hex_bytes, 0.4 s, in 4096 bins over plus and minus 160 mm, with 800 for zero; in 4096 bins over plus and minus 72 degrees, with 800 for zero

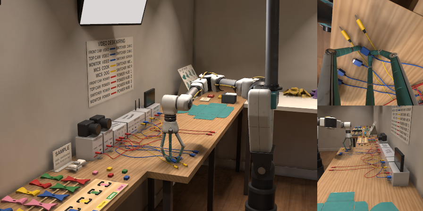R 61 703 1863, 1 100 -1, -86 2 51, 23, tips 0 -41 199, 6 3 200, -6 3 199. Base. Camera 717, 0 22 98, 100 0 0

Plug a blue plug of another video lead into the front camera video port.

7F67F37FE9CB7FA80EE09800812807800800800800800800800800800
